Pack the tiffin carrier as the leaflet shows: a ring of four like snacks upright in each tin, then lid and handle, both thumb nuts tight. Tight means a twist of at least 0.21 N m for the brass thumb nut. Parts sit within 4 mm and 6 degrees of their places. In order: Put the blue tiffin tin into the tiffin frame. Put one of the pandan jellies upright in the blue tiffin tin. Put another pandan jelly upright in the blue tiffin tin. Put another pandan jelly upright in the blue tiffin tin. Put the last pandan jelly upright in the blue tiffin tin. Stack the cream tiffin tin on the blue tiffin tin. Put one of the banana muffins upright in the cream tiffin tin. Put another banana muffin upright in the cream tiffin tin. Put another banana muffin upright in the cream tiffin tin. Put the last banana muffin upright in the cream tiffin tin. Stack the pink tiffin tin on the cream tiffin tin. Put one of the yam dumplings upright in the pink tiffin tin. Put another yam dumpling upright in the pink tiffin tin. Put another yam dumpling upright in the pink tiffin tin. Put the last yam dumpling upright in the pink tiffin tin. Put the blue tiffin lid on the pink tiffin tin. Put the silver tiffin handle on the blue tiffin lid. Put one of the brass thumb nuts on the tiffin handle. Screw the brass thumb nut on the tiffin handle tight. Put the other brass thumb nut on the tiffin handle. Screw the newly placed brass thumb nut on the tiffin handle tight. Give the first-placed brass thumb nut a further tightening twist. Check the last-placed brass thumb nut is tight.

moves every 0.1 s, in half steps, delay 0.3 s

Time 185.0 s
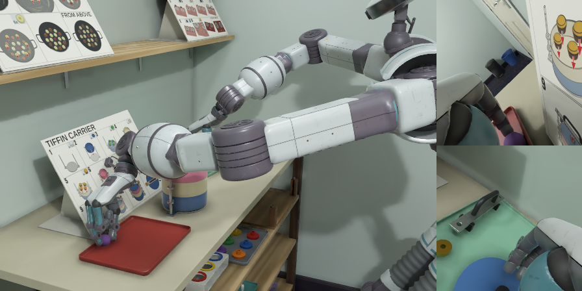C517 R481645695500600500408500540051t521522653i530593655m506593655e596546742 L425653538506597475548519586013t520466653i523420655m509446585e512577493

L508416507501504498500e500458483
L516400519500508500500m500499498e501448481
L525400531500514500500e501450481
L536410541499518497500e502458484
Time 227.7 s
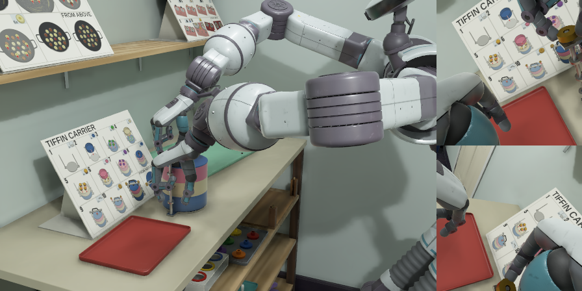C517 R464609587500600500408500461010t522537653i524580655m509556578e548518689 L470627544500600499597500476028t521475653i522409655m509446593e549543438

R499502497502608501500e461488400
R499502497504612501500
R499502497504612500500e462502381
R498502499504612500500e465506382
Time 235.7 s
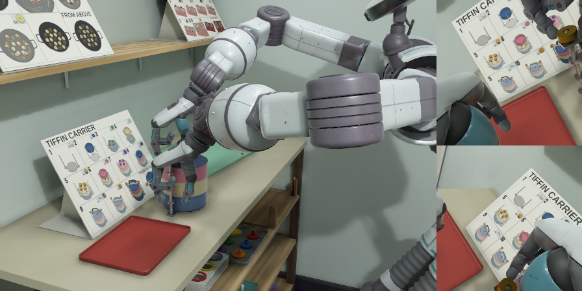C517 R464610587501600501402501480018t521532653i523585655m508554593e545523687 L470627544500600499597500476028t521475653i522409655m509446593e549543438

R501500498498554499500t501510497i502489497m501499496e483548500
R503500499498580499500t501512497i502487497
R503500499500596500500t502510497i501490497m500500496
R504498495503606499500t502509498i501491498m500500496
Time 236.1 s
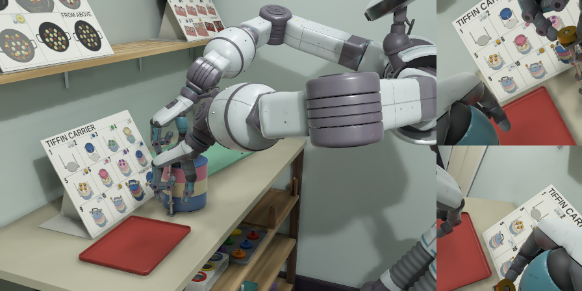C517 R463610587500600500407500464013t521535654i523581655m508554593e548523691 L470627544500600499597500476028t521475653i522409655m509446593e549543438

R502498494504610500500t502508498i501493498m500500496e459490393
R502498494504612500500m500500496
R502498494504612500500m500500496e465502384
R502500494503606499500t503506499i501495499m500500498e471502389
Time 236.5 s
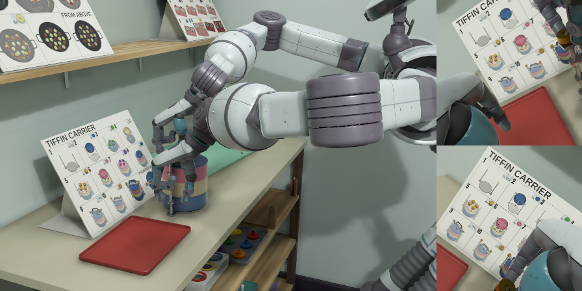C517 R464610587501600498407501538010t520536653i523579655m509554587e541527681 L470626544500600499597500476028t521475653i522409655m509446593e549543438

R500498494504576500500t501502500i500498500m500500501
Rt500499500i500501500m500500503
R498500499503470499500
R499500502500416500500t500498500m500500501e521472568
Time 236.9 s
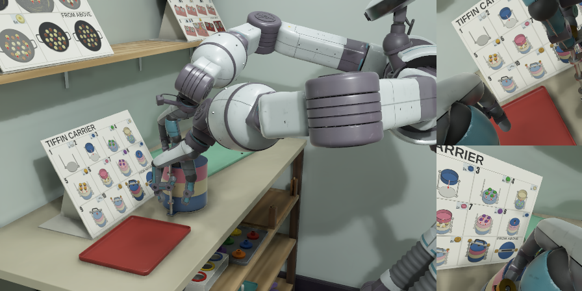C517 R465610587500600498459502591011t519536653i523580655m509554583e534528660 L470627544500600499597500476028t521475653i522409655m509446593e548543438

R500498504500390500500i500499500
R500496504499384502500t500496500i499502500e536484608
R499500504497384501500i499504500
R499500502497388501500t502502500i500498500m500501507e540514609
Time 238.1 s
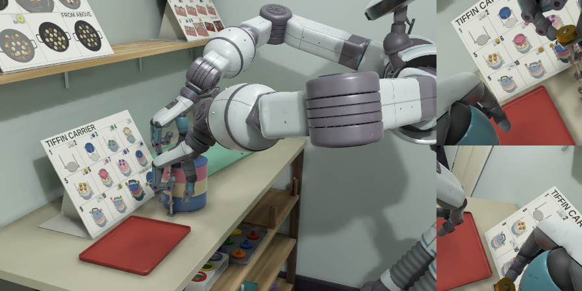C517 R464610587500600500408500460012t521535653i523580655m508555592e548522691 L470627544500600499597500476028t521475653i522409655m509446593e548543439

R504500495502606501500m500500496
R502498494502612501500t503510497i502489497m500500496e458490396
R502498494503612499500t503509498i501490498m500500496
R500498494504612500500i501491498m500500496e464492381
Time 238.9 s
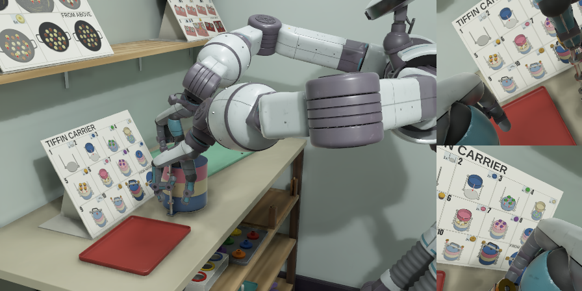C517 R465610587500600497440502580011t519536653i523578655m509555582e536530668 L470627544500600499597500476028t521475653i522409655m509446593e549543438

Rt500498500i500499499
R500500500i500499499
Rt501498500i500501500
Rt501496500i500503500
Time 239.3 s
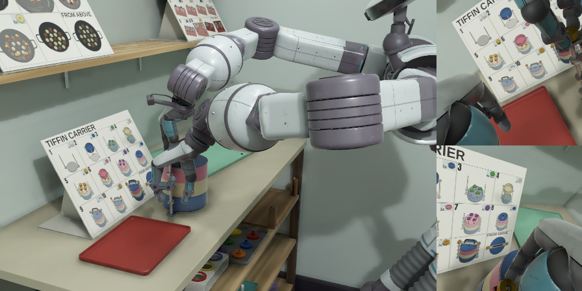C517 R465610586500600499469501595013t518535653i523581655m509555584e533532655 L470627544500600499597500476028t521475653i522409655m509446593e549544438

hold
Rt500498500
Rt501499500i500501500m500500502
R500502500500474500500i499501500m500500503
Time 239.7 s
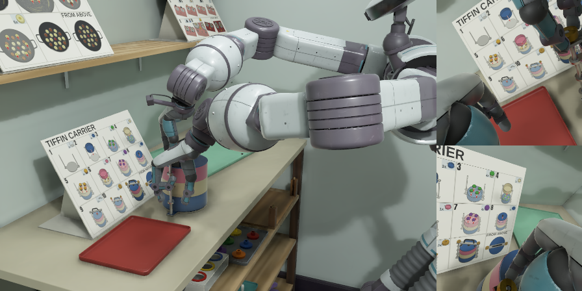C517 R465610586500600499469501595017t519532653i523583655m509555585e532532655 L470627544500600499597500476028t521475653i522409655m509446593e549544438

R499502502500438500500t502500500m500501504e516476553
R500500504500414500500i499501500m500500503
R500496504499408502500i500501500m500500503e529476588
R500500504497406501500m500500503
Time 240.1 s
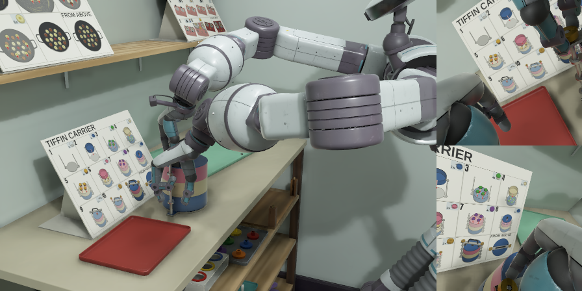C517 R464610586500600499457501590019t520531653i523585655m509555587e533532656 L470627543500600499597500476028t521475653i522409655m509446593e549544438

R499500502497406501500e534498596
R497498501497406501500m500500502
R497498501497408501500t501499500m500499502e535516588
R499500504496408500500t500503500i500497500
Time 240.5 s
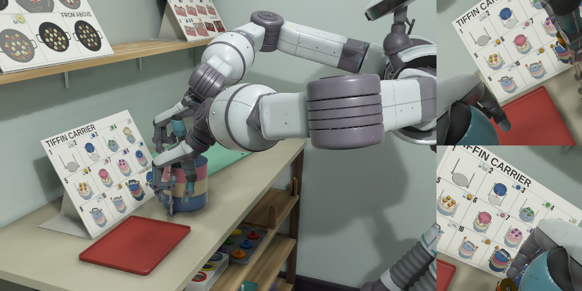C517 R464610587500600500411500545020t521531653i523586655m509555591e538527672 L470627544500600499597500476028t521475653i522409655m509446593e549544438

R499500504496410500500i500496500e532498561
R497502503496434500500i500496500e522480532
R496494500496468500500t500503500i500496500
R501500498498512499500
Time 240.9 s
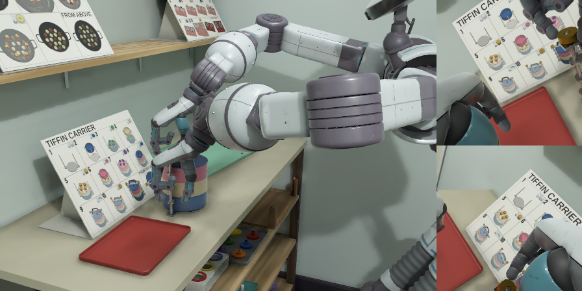C517 R464610586500600501401500488019t521531653i523586655m509554593e545530689 L470626544500600499597500476028t521475653i522409655m509446593e549543438

R501498498498550499500
R503498499500572500500i500498499e483478455
R503500499500588500500t501506499i501493498m500500497e475470431 Le497492501
R501500496502602501500t502511498i502488497m500499496
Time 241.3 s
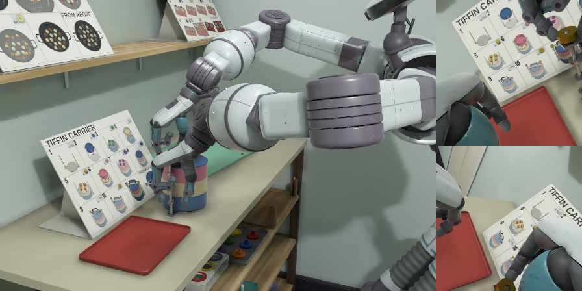C517 R464610587500600500405500469013t521534653i523581655m509554593e547527692 L470627544500600499597500476028t521475653i522409655m509446593e549543438

R501498496502610501500t501511497i502488497e461482389
R503502497503612499500t502512497i502488497m500500496
R501498496504612500500t502512497m500500496e463508383
R502500494504610500500t502510498i501490498
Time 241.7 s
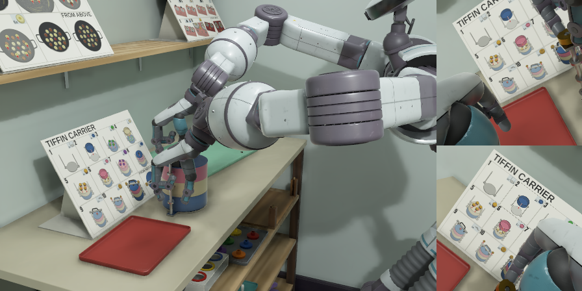C517 R464610587500600498406501533010t521536653i524578654m509554590e542523680 L470626544500600499597500476028t521475653i522409655m509446593e549542439

R500498494504582500500t501504499i500496499m500499501e476520416
R500500496505544498500t501500500i500500499m500500503
R501498498503482499500t501499500e504486501
R500500500500424500500t501499500i501500500
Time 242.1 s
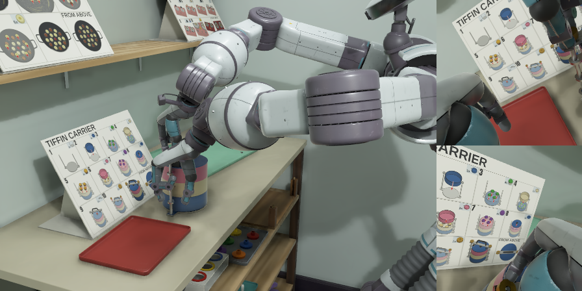C517 R464610587499600498449502586010t520536653i524578654m509554586e535525659 L470626544500600499597500476028t521475653i522409655m509446593e548542439

R500498504500394500500t500498500i500499500e531474599
R500498504500386500500t500497500i500501500
R499498504497384501500t500497500i500501500e541496618
R497502501497384501500t501500500i499502500m500501504
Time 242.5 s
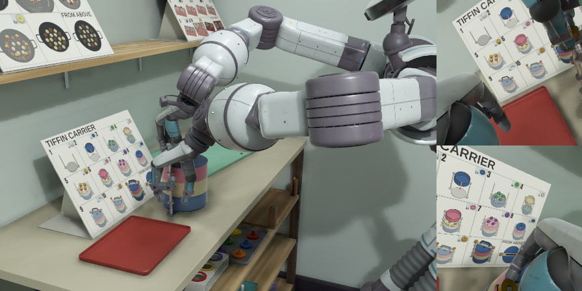C517 R464610586501600500436501577012t520535653i524581654m509553589e535524659 L470627543500600499597500476028t521475653i522409655m509446593e549543438

R497500501497394501500t501501501e537522600
R499502502496404500500t501505500i500497500m500501502e533504570
R497498503496420500500t501500500i500500501m500500501e529474541
R495496502495452502500t500503500i500497500e519472518
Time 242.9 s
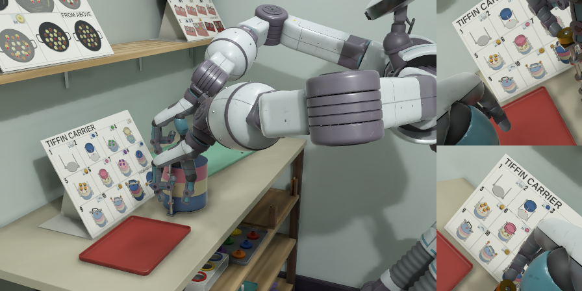C517 R464610587501600501401501515016t520532653i523582654m509554590e543523681 L470626544500600499597500476028t521475653i522409655m509446593e549542438

R498496499496490500500t500504499i500497499e506492507
R503504499496534499500t501511498i501491498m500500497e489538502
R501502498498568499500t502514497i502488497m500499496e476564495
R501502498498590499500i502488497
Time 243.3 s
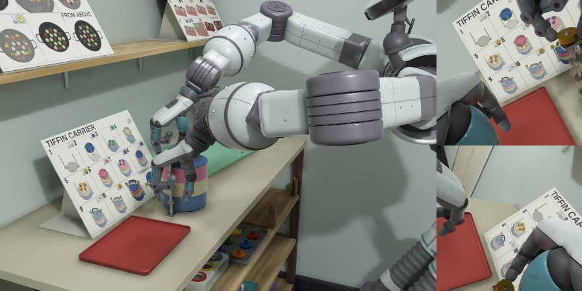C517 R463609587499600501408500460013t521535653i523581655m509554592e548520689 L470626544500600499597500476028t521475653i522409655m509446593e549542438

R501500498500602500500t503513497i502488497m500500496
R501500496503610499500m500500496
R501500496504612500500i501489497m500500496e458494386
R500500496504612500500t502511497i501490497m500500496e462496381
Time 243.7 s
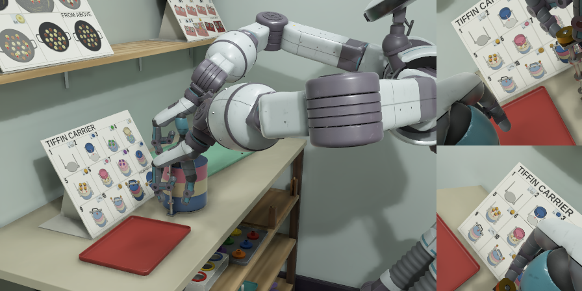C517 R464610587501600498400501509009t521537653i524579654m509553589e544528688 L470627544500600499597500476028t521475653i522409655m509446593e549543438

R500500496504612500500t502510498i501491498m500500496e467498378
R500500496504592500500t502505499i501496499m500500499
R500500496505558498500t501500500i501500500m500500502
R499500497503526499500i501500500e492504465
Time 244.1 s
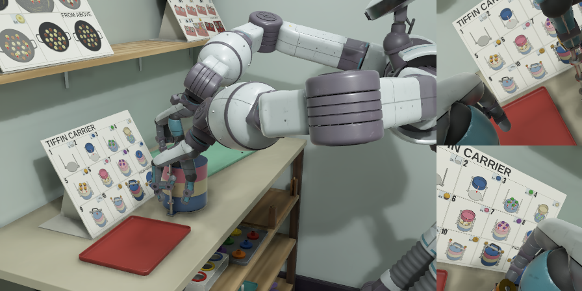C517 R465610587500600497437502577009t520537653i523579654m509554584e537528668 L470626544500600499597500476028t521475653i522409655m509446593e548542439

R498500499503510499500t501499500i500499500m500500502
Rt501499500i499500500
Rt501499500i499501500
Rt501496500i499504499
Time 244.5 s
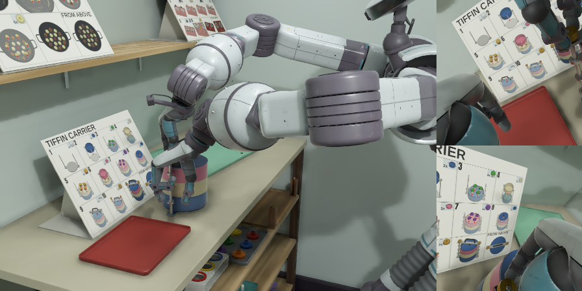C517 R465610586500600499468501595011t520537653i524582655m509554584e533530655 L470627543500600499597500476028t521475653i522409655m509446593e548542439

hold
Rt500497500
Rt500498500m500500503
Ri500500501m500500505
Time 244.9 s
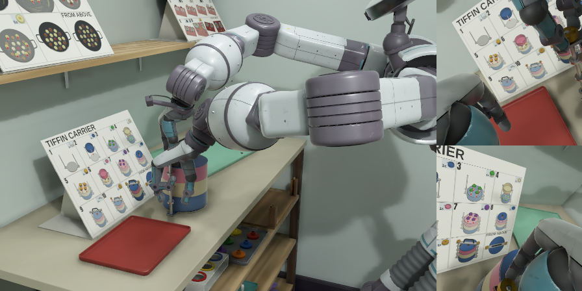C517 R465610586500600500469500595015t521534653i523584654m509554585e533529653 L470627544500600499597500476028t521475653i522409655m509446593e549542438

R500500500500480500500m500501506
R499500502500444500500t501499500m500500503
R500500504499418502500m499500503e521476574
R502500505497410501500m499500502
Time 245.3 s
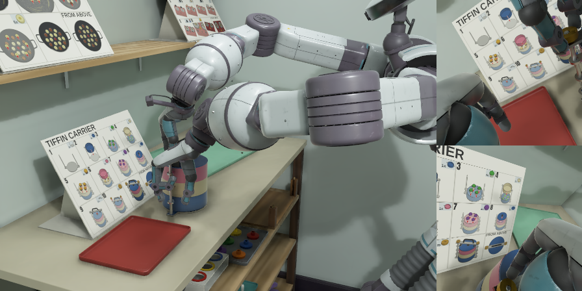C517 R465610586500600500468500595018t521531653i522586655m509553589e533529653 L470627544500600499597500476028t521475653i522409655m509446593e549542439

R500498504497408501500e531484593
R499500504498406499500m500501501
R497500501497406501500e535504594
R499504502496406500500
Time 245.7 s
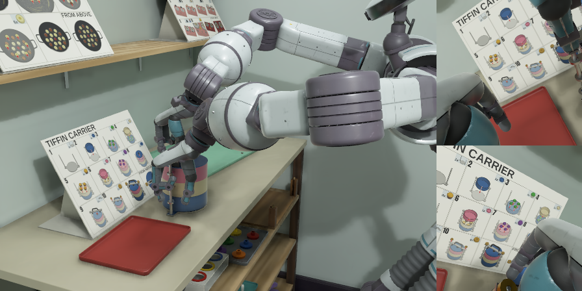C517 R464610586500600500427500569019t521531653i523586655m508553592e536526666 L470627544500600499597500476028t521475653i522409655m509446593e549542438

R499500504496408500500t500503500i500496500e533522583
R499500504496410500500t500504500i500494500e529510564
R497498501496428500500t500504500e524486539
R496498500496462500500t500504500
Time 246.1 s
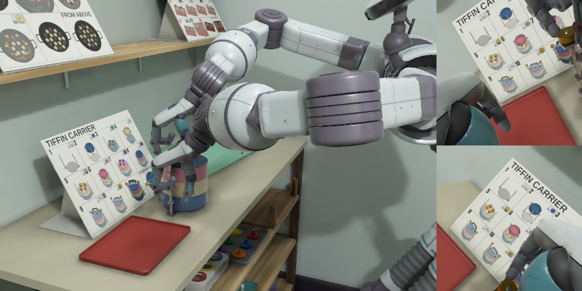C517 R464610586500600501400500508019t521530653i523586655m508554593e543526684 L470627543500600499597500476028t521475653i522409655m509446593e549542438

R498498499497504501500t500501500i501497499e500508506
R503506499498548499500t500504499i501493498m500500498e485550499 Le499508497
R503502499498578499500t501509498i502489497m500499496e475546476
R503500499500596500500t502512497i502486496
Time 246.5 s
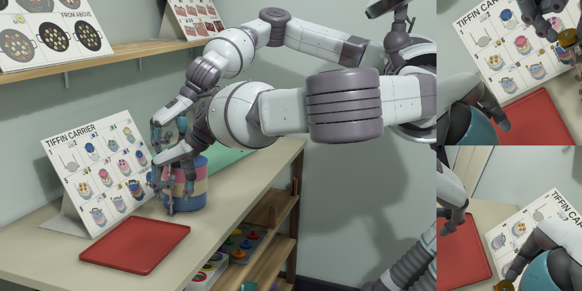C517 R463610587500600500408500460013t521535653i523580655m508554593e547525692 L470626544500600499597500476028t521475653i522409655m509446593e548542439

R503498497503606499500t502512497i502486496m500500496e461486410
R504498495503612499500m500500496
R504498495504612500500m500500496e458496384
R502498494504612500500t502512497m500500496e465492382
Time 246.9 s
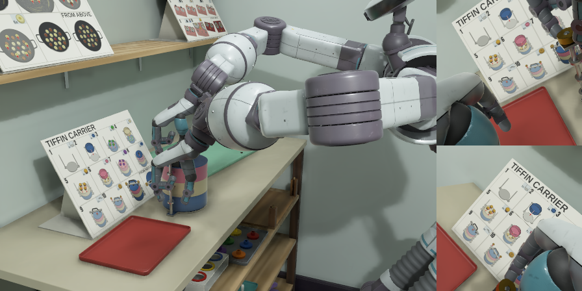C517 R464610587500600498401501516010t521536653i524579654m508554589e543532687 L470626544500600499597500476028t521475653i522409655m509446593e549543438

R502498494504608500500t502510498i502489498e471496384
R502498494504578500500t501504499i500496499m500500501
R500496496504538500500t501500500i500501500
R501500498503476499500t501499500
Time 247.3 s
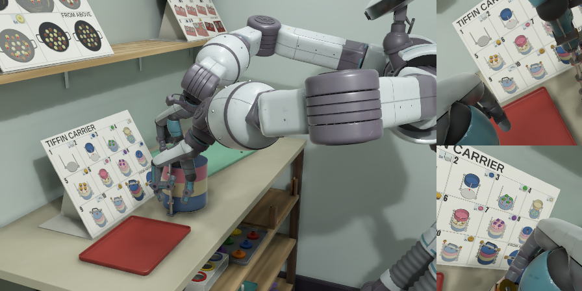C517 R464610587500600498443502582010t521536653i524579654m509554584e535531666 L470627544500600499597500476028t521475653i522409655m509446593e548542439

R499498502500420500500t501499500m500500501e518478565
R500498504500392500500t500498500i500499500e531474599
R500498504500384500500t500497500i500502500e537484610
R499498502497386501500t500496500i500503500e540500614
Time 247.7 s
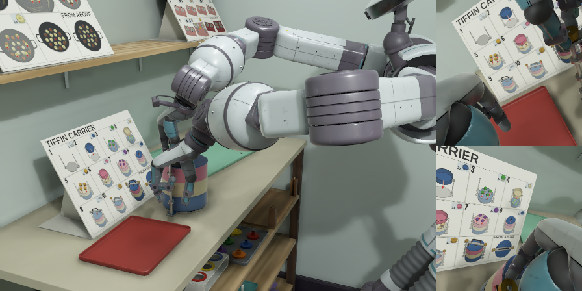C517 R464610586500600500451500587012t521535653i523581655m509554586e533532658 L470627543500600499597500476028t521475653i522409655m509446593e548542439

R497496501496388500500t500500501i499500500m500501507e544508611
R499502502496396500500t500501500i499500500
R497498503496404500500t500505499i500495499m500500504e534500568
R497502503496420500500t500502500i500498500m500500502e526472538
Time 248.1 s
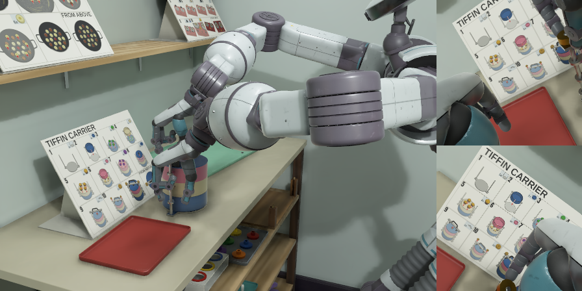C517 R464610586501600501403500524017t521532653i523583655m509554586e540528678 L470626544500600499597500476028t521475653i522409655m509446593e549543438

R496494500495454502500t500501500i500498500
R500494500497494501500t500506499i501494499m500500498
R502504501498538499500t500510498i501491498m500499496
R500500500498570499500t501510498i502490498
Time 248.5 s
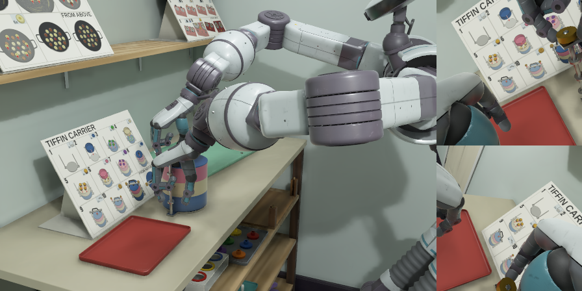C517 R464611587501600501406501466013t522534653i523581655m509554592e547527691 L470627544500600499597500476028t521475653i522409655m509446593e549543438

R503500499500590500500t501510498i501490497m500500496
R503500497502602501500t502511497i502489497m500500496e465482412
R501500496503610499500t502512497i502488497m500500496e461482393
R501498496503612499500i502488497m500500496
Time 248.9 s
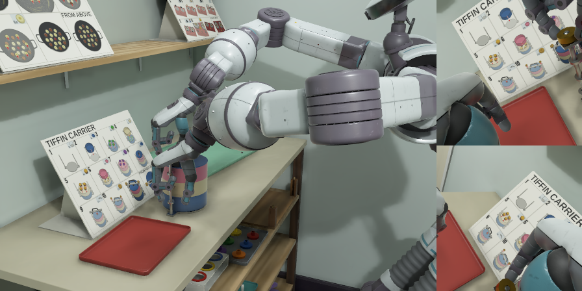C517 R464610587500600499401500485010t521536653i523580655m509553589e546525689 L470627544500600499597500476028t521475653i522409655m509446593e548542439

R501498496504612500500e464504386
R500500494504612500500t502511497i501489497m500500497
R500498494504588500500t501505499i500495499m500500499e473520407
R500498496505552498500t501500500i501500500m500500502
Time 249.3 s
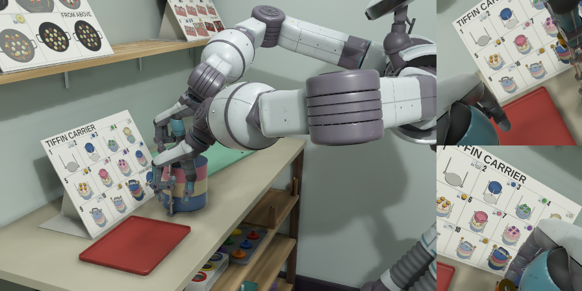C517 R464610587500600498424502565010t521536653i524579655m509554584e539523671 L470626544500600499597500476028t521475653i522409655m509446593e548542439

R501498498503524499500t501499500i501500500
Rt501499500i501500500
Rt501499500i500500499
R499500497t501498500i500501500
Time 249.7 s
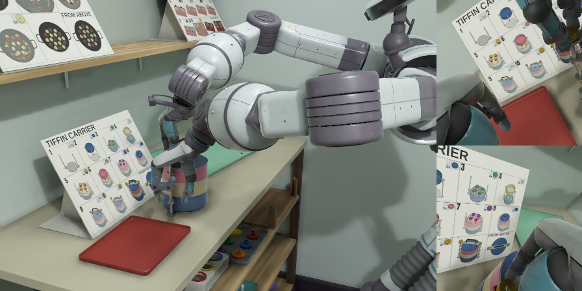C517 R465610586500600499466501594011t520536653i523580655m509554583e534527655 L470627543500600499597500476028t521475653i522409655m509446593e548542439

Rt501496500i499503500
Ri499503500
Rt500498500i499503500
Ri500501500m500500502
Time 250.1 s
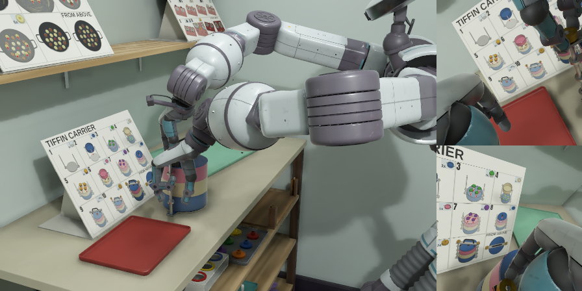C517 R465610586500600499469501595014t520534653i524582655m509554585e533527653 L470627544500600499597500476028t521475653i522409655m509446593e549542439

R499500502500478500500m500500505
R499500502500442500500i499500500m500500506e514478548
R499500504500416500500t500499500
R500498504500408500500m500500503e528476585
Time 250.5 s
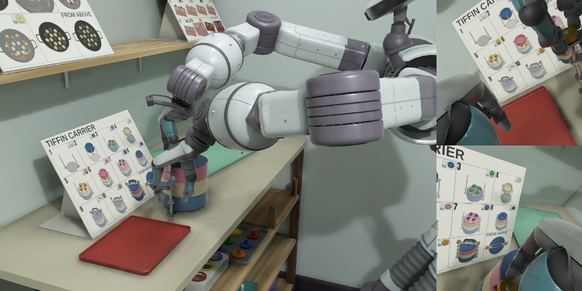C517 R465610586500600499468501595018t521531653i523585655m509554586e533527653 L470627544500600499597500476028t521475653i522409655m509446593e549542439

R502502505497406501500m500501502
R499500502497406501500e535496601
R497498501497406501500
R497498501497406501500i500499500e534514590
